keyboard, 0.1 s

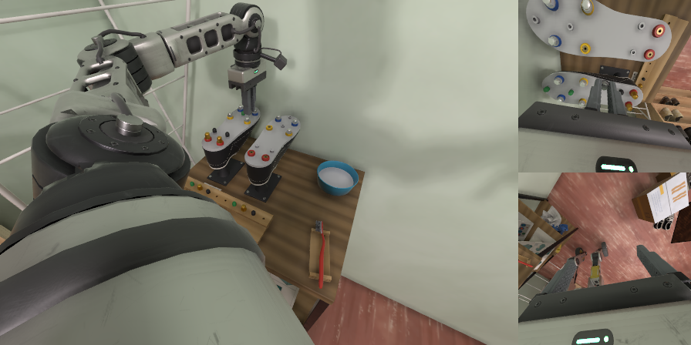R 431 268 -131, 0 100 0, 53 0 -85, 110. L -28 293 570, 0 100 0, -52 0 -86, 12. Base. Head 58 44. Camera 530, 0 69 72, 100 0 0

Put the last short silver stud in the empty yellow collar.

L> d13 f1 w6 q9 x12
